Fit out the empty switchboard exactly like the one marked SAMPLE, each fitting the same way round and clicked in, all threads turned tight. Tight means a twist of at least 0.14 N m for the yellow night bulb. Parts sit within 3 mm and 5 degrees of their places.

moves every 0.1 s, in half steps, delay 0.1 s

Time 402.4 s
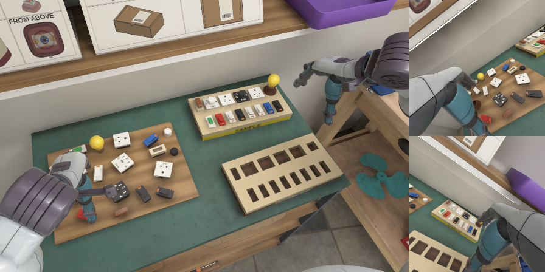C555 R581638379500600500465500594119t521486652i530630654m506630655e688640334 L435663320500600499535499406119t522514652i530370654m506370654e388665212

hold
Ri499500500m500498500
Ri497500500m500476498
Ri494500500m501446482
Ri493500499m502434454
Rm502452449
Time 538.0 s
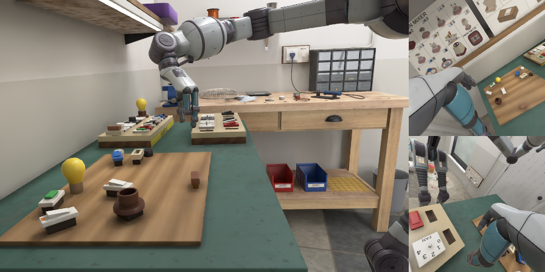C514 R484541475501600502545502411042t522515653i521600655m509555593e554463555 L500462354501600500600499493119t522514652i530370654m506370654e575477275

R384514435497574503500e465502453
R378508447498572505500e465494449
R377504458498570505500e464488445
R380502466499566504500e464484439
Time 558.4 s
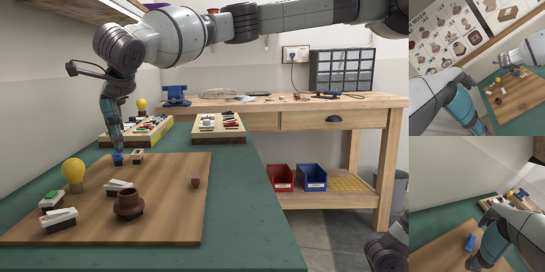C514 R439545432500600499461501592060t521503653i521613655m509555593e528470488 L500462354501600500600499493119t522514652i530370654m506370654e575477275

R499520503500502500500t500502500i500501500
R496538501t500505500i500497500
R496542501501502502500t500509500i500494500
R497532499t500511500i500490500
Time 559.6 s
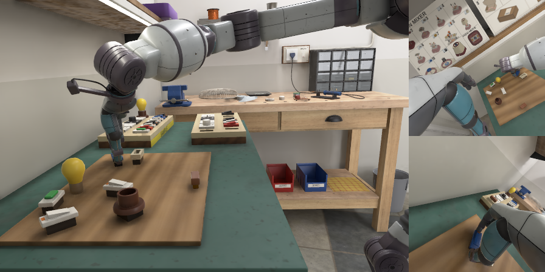C514 R438554432499600499462501593030t521524653i522593654m509555590e528476486 L500462354501600500600499493119t522514652i530370654m506370654e575477275

R503488501t503530493i505470492m500500496e496486501
R504474505500496500500m500500496
R510452516500484500500t502529493i504471493m500500496
R519440529499470498500t502528494i503473494m500500496
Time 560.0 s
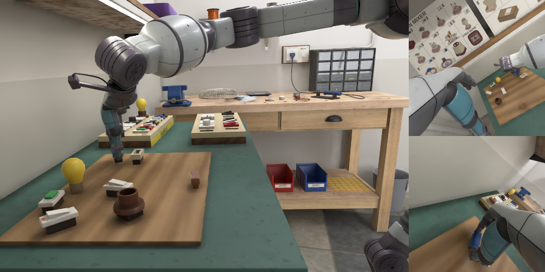C514 R439550433499600499460500592029t522524653i523592654m509555585e528473487 L500462353501600500600499493119t522514652i530370654m506370654e575477275

R529430547499454498500t502526494i503474494m500500496e514444618
R540432560499440498500t502525495i503476495m500500496e530440646
R547446568499432498500t502523495i503477495e544448656
R550464571499428498500t502521496i503479496m500501498e556462654
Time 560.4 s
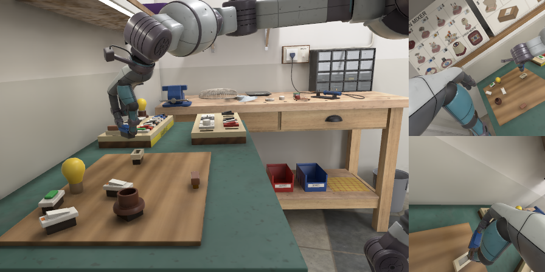C514 R446536443500600500429500571029t521524653i522592654m509555580e531462511 L500462354501600500600499493119t522514652i530370654m506370654e575477275

R552486571499426496500t502520496e567478648
R550496570499426496500i503480496m500501499e574488639
R550500570497428499500e578494627
R550500571497428497500e587496622
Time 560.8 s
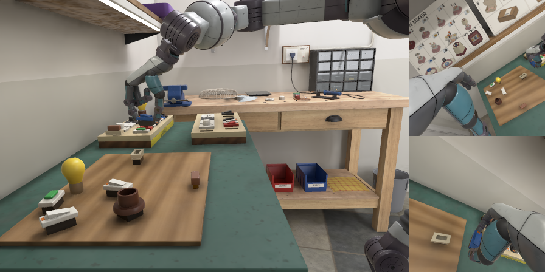C514 R455533456500600501405500531030t522524653i522592655m509556579e544456541 L500462354501600500600499493119t522514652i530370654m506370654e575477275

R550498571497428497500e589496609
R550500570497428499500e586494595
R548504566497430497500e578482577
R543502563497434497500e567458559
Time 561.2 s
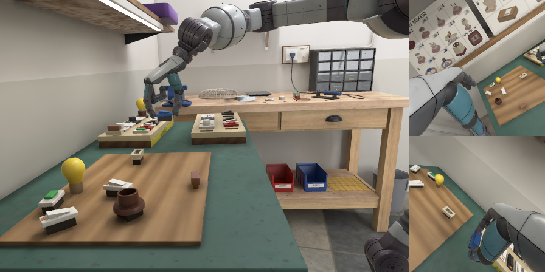C514 R466533470500600502402500478030t522524653i522592655m509556579e562455564 L500462354501600500600499493119t522514652i530370654m506370654e575477275

R538496559497440497500e556452544
R538500554497444497500e546476535
R535500551497448499500
R533500552497448499500
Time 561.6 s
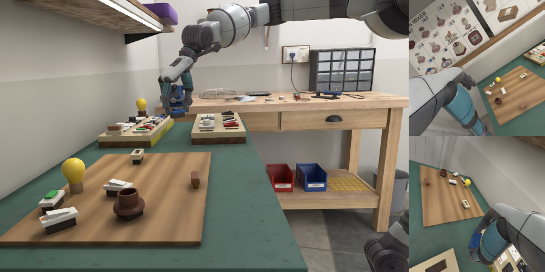C514 R476533483500600501422501437030t522524653i522592655m509556579e574448574 L500462353501600500600499493119t522514652i530370654m506370654e575477275

R536504553499446496500
R537500553499444496500
R541498558499438496500e522528515
R545500563499432496500e519522512
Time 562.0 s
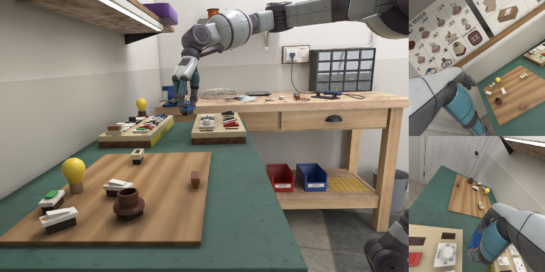C514 R485533495499600501457501410030t522524653i522592655m509556579e582454580 L500462354501600500600499493119t522514652i530370654m506370654e575477275

R546500566497430499500e511520507
R547500568499428498500e506516504
R548500570501426496500e497510499
R550502570501426496500e492506496
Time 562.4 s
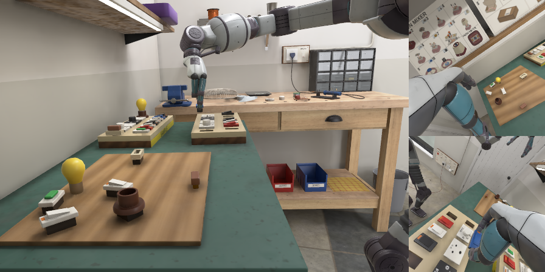C514 R495533509498600500509501400030t522524653i522592655m509556579e586458583 L500462354501600500600499493119t522514652i530370654m506370654e575477275

R547498568501428496500e494500496
R550500570501428496500e494500496
R550498570501426497500e495498498
R550502570503426497500e497498499
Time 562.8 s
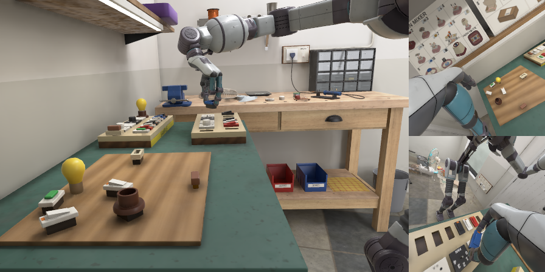C514 R506532524498600499558500419030t522524653i522592655m509556579e587459583 L500462354501600500600499493119t522514652i530370654m506370654e575477275

R548504570503428497500e503496501
R547506568503428497500e508494504
R549520568503430497500e511500507
R545528563503434497500e516504509
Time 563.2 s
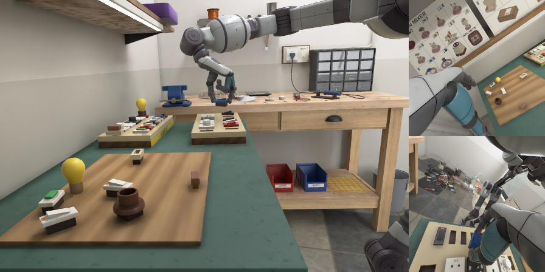C514 R515533537498600498589501454030t522524653i522592655m509556579e589458585 L500462354501600500600499493119t522514652i530370654m506370654e575477275

R537532551503446497500e515506507
R525534536503462497500
R513528519501478497500
R505522509
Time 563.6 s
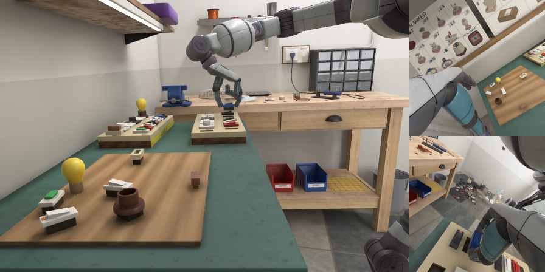C514 R523541548500600499600500494030t522524653i522592655m509556579e593459586 L500462354501600500600499493119t522514652i530370654m506370654e575477275

R501510502
R500504500503500501500
hold
R500500500
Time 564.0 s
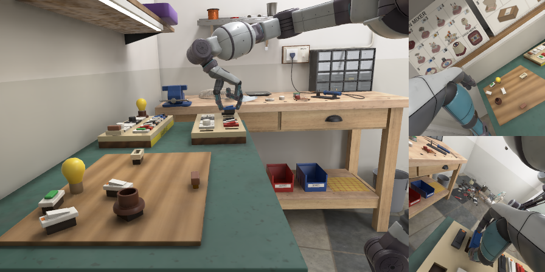C514 R524543549500600499600500496030t522524653i522592655m509556579e593460586 L500462354501600500600499493119t522514652i530370654m506370654e575477275

hold
hold
R498500501502500499500
R495502498511500502500
R494506496522500507500
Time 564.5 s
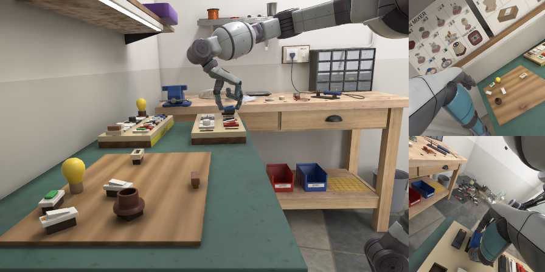C514 R523543549500600500600500496030t522524653i522592655m509556579e593460586 L500462354501600500600499493119t522514652i530370654m506370654e575477275

R494508494526500508500
R495508493523500507500
R500508494517500507500
R502508495510500505500
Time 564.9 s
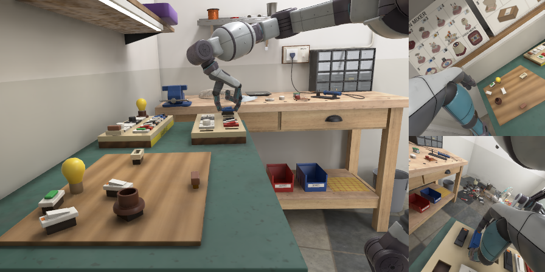C514 R522544549495599515600505496030t522524653i522592655m509556579e590460585 L500462354501600500600499493119t522514652i530370654m506370654e575477275

R503508497
R505506496
R506504494
R506502494e495494498
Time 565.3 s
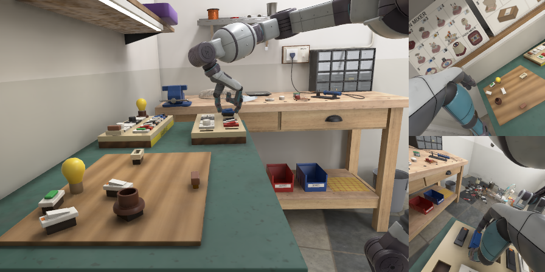C514 R523546548493597521600508497030t522524653i522592655m509556579e589461585 L500462354501600500600499493119t522514652i530370654m506370654e575477275

R503504497497500499500
R501504502485500495500
R499506509474500492500
R498510513471500491500t501522496i502479496
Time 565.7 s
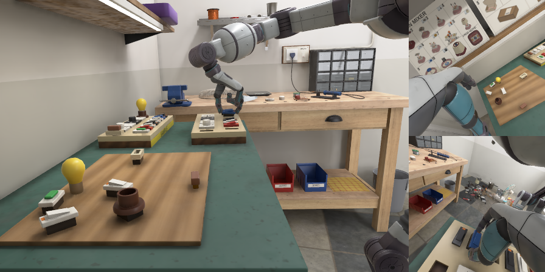C514 R523546547493598519600508497030t522524653i522592654m509556579e589460585 L500462353501600500600499493119t522514652i530370654m506370654e575477275

R498512513477500493500
R497510510483500495500
R498510505
R499510503
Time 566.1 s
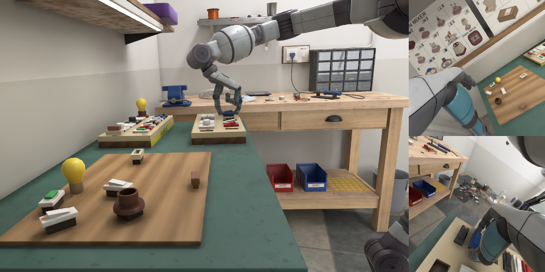C514 R523548549499600501600501496030t522523653i522592654m509556579e591462586 L500462354501600500600499493119t522514652i530370654m506370654e575477275

R499506503
hold
Rt502520496i503480496
hold
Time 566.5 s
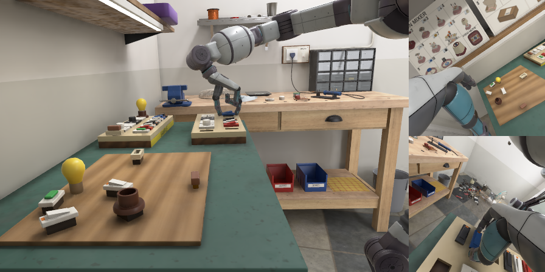C514 R522549549499600500600501496030t522524653i522592655m509556579e591462585 L500462353501600500600499493119t522514652i530370654m506370654e575477275

Rt500510499i501490499
Rt499500500i500499500
R500502500t500499500i500501500
hold
R500500500t500499500i500501500
R500498500
R500486500t500495500i500504500m500500501
R500468500t500492500i500509500m500499506
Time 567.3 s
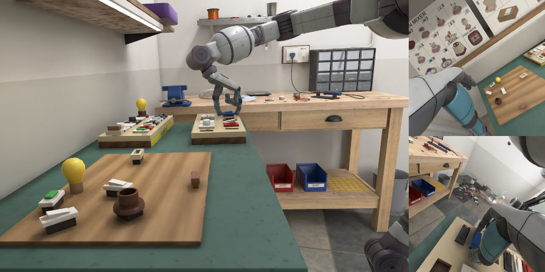C514 R522548549499600500600501496034t522521653i521595655m509556579e591462586 L500462354501600500600499493119t522514652i530370654m506370654e575477275

R498460501t500491500i500509500m500500507
R494464500501500502500i500505500m500500507
R479478501501500508500t500498500m500500507e497486499
R456490501500500519500m500499506e492486496
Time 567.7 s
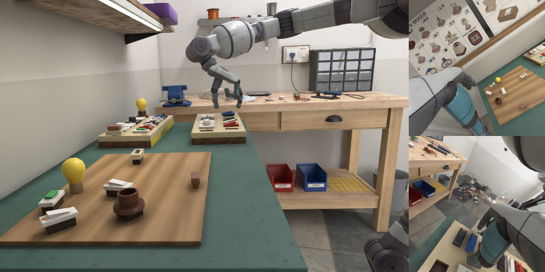C514 R521541549498600500600502496047t522512653i521604655m509556587e592460586 L500462354501600500600499493119t522514652i530370654m506370654e575477275

R447498499501500521500m500499505
R458504500501500516500
R475510500500500511500
R490516501500500506500
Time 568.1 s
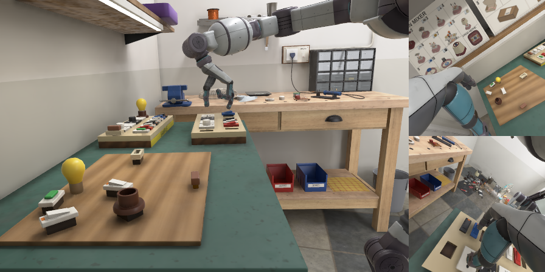C514 R511541549485599500599515496046t521512653i521604655m509554592e590459585 L500462353501600500600499493119t522514652i530370654m506370654e575477275

R498520501
R502522499
R502526499
R500530500i499504500
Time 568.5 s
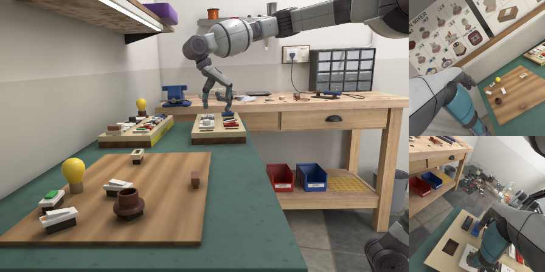C514 R511543549484599501599516496045t521512653i522600654m509554593e590460585 L501462354501600500600499493119t522514652i530370654m506370654e575477275

R498530501i499506500
Ri499506500
hold
Ri500506501
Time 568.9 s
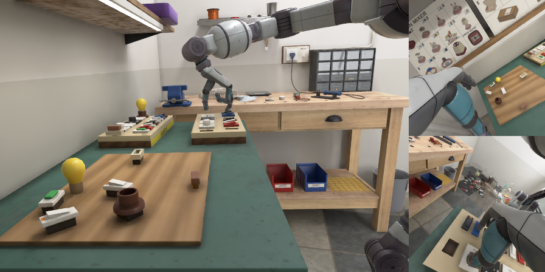C514 R511544549486599501599514496045t521512653i521601654m509554593e589460584 L501462353501600500600499493119t522514652i530370654m506370654e575477275

hold
R498518501t500498500i500509501
R498510501t500495500i500513500
R500502500t500491500i500518500
R503492497t500492500i499520499
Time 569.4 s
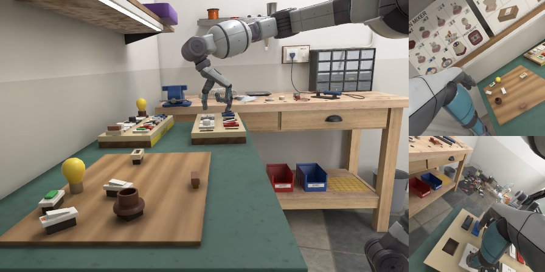C514 R510544549486599501599514496048t521511653i522603655m509554593e589461584 L501462353501600500600499493119t522514652i530370654m506370654e575477275

R508482480499506503500i499520498
R509474454499514503500i500513498e500486500
R510474425500522500500i500497500e485484493
R512486394499530496500i500490501
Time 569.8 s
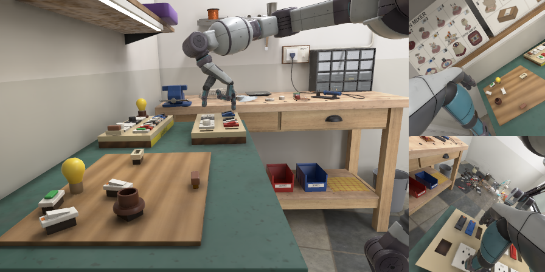C514 R512540545484599501598516491066t521503653i521624653m509554593e590459585 L500462354501600500600499493119t522514652i530370654m506370654e575477275

R513498373498536494500i500490501
R511500367498540494500i500495500e462506477
R506502365496542495500i500498500e456504471
R499500365496540495500e453506468
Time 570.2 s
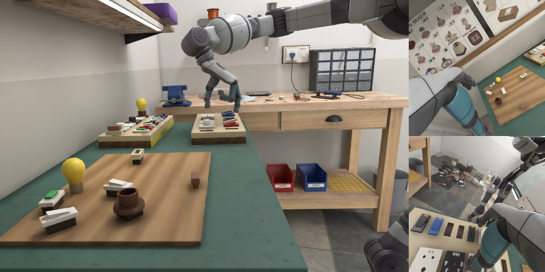C514 R514538516488599506592513463061t521503653i521614654m509554593e582459581 L500462354501600500600499493119t522514652i530370654m506370654e575477275

R489500364494540496500e446510462
R478502366494540496500e445512458
R463500369495540498500e440510449
R448500374495540498500e438510443
